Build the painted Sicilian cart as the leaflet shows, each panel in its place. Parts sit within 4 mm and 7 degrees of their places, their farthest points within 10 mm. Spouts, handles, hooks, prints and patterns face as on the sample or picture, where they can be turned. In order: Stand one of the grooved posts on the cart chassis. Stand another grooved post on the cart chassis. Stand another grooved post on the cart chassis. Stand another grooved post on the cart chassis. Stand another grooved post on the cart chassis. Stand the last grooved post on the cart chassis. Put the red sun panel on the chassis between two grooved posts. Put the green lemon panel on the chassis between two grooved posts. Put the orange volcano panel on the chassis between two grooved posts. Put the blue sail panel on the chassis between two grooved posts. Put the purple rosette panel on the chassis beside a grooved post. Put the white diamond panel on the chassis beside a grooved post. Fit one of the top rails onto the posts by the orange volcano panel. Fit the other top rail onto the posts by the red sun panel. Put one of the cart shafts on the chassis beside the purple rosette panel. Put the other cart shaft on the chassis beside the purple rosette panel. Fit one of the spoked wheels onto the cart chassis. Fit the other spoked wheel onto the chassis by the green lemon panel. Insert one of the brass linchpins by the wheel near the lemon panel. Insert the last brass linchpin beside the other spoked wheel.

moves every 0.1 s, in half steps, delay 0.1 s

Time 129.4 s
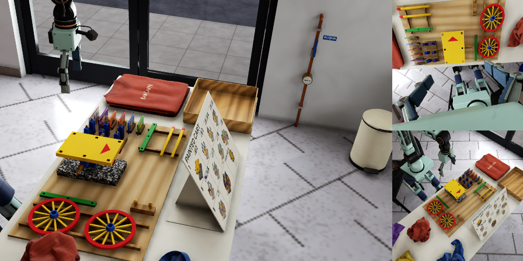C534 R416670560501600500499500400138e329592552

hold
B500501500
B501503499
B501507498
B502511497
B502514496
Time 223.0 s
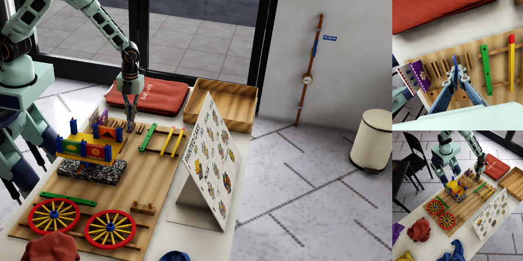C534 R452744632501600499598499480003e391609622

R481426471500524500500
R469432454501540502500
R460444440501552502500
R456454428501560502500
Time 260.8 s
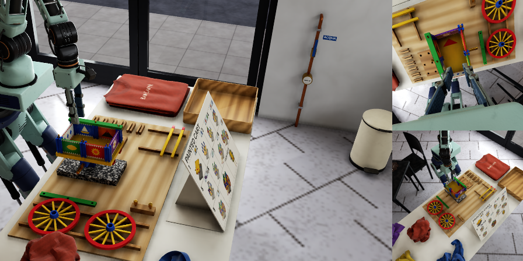C534 R413703557510600498480500402031e365596625

R436552414497500486500e516514454
R443570420496500489500
R447580425496500489500
R450590430496500489500
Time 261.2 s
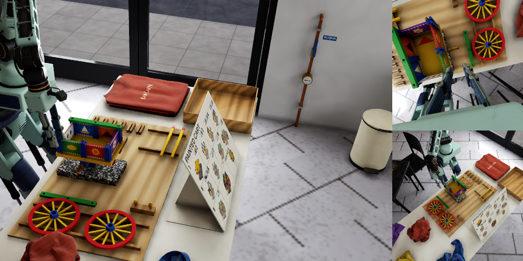C534 R401718539519598497480501402031e369601612

R456592441496500489500
R468602458497500492500
R483604474496500495500
R494598489
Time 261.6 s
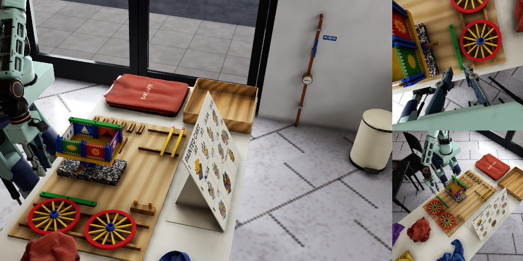C534 R393736529525597496480501402031e370608598

R499578498
R501552502
R501526502
R501510502
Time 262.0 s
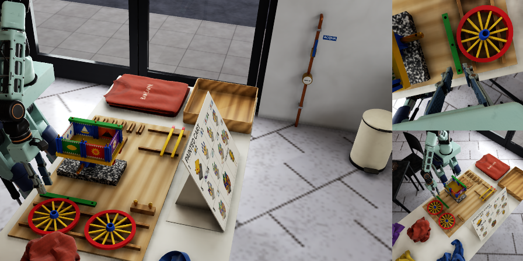C534 R393751528525597495481500402031e371616588

hold
hold
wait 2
R502502499
R502506499
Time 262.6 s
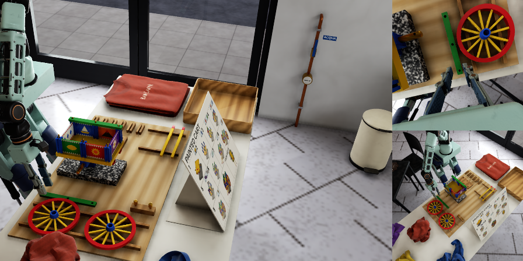C534 R393751528525597494480499402031e371616587

R500514500
R499520498e507512489
R499522498e506514487
R500520500e502512487
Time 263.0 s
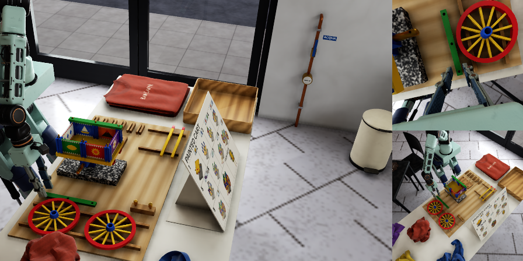C534 R393755528525597494480499402031e372618586

R500514500e499508490
R500508500e498506494
Re499504498
R498502501
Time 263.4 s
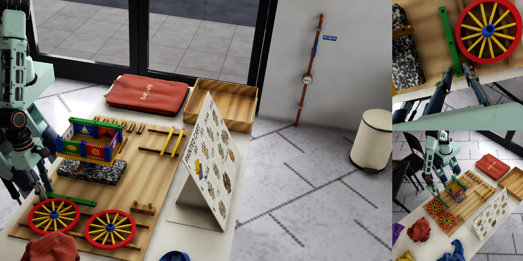C534 R393757528525597494481499402031e372620584

hold
R500502500500500500490
R500502500500500500468
hold
hold
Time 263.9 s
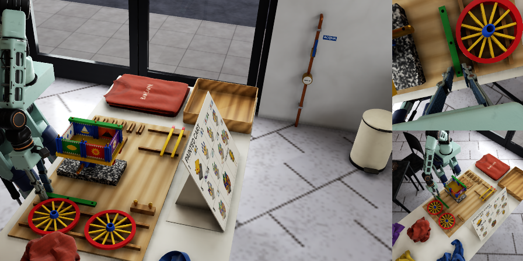C534 R393757528526597494481499402017e372620584

hold
hold
hold
hold
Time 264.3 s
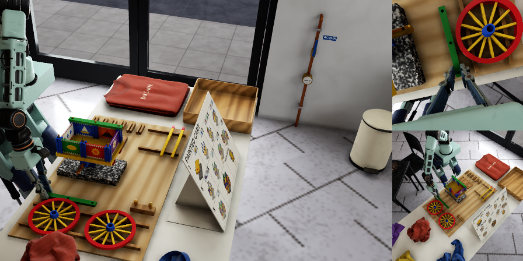C534 R393757528526597494481499402017e372620584

R500492500
R500482500
R500458500
R499436503
R503412509
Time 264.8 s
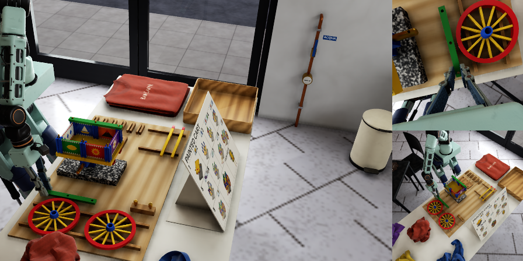C534 R393751528526596494480499402017e371615589

R506396517
R512392528
R516392539
R519402548
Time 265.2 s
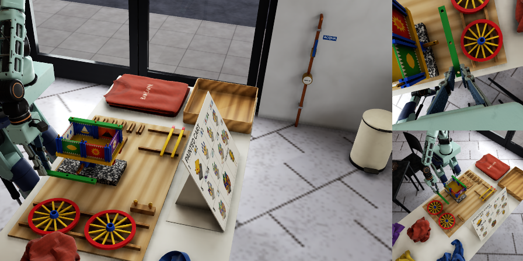C534 R395729533526596494480499402017e367603605

R521408554
R524430564
R526452569
R524480562
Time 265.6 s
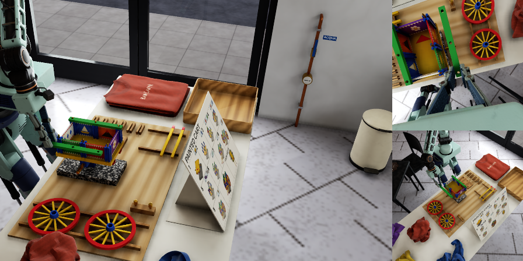C534 R399712546526596494480499402017e358595621

R519496548
R512506528
R505508509
R501506502
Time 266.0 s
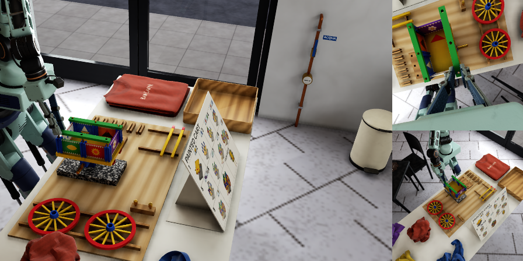C534 R403710554526596494480499402017e356594625

hold
hold
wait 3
R500502500
R503508501
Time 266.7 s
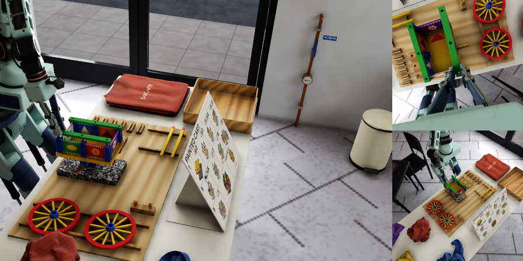C534 R403711554526596495481500402017e356594624

R503512501501500502500
R500512500
R500508500
R500506500
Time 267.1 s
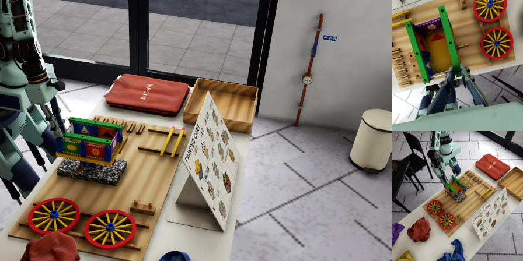C534 R403713554525597495481500402017e357595624

hold
hold
hold
R500506500501500502500
hold
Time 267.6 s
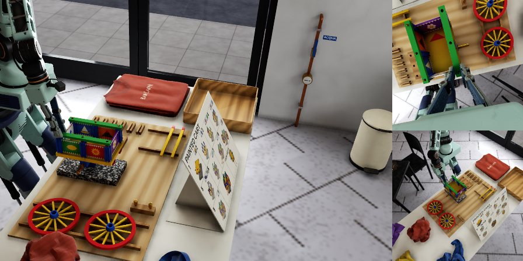C534 R403713554525597495481500402017e358595624

R500504500
R500502500
R500500500500500500510
R500500500499500498509
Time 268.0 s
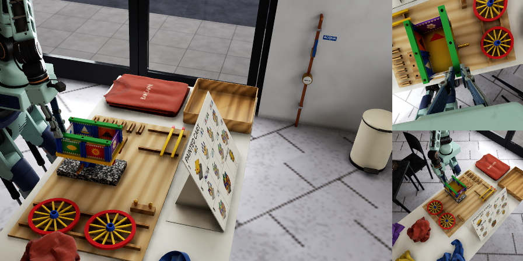C534 R403713554524597495481500402017e358595623

hold
hold
hold
R510498499501500504500
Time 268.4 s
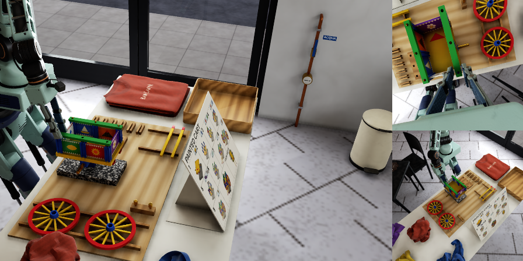C534 R403713554525597495481500402026e358595623

R520496495503500508500
R533496493502500512500
R542496492503500516500
R546494492503500516500
